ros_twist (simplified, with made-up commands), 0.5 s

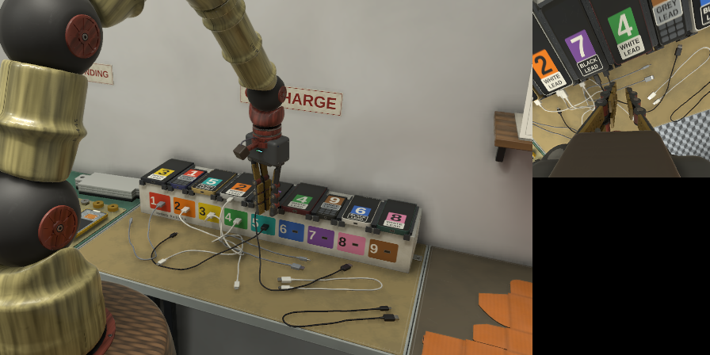R 613 -183 135, 6 -4 -100, -48 -88 0, 18. Base. Camera -448 -409 682, 89 20 -40, 23 -97 3

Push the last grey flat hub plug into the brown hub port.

twist: {linear: {x: -0.041, y: -0.083, z: -0.059}, angular: {x: -0.04, y: -0.04, z: -1.37}}
gripper: {position: 0.029}
cmd_vel: {linear: {x: 0.000, y: 0.000}, angular: {z: 0.000}}
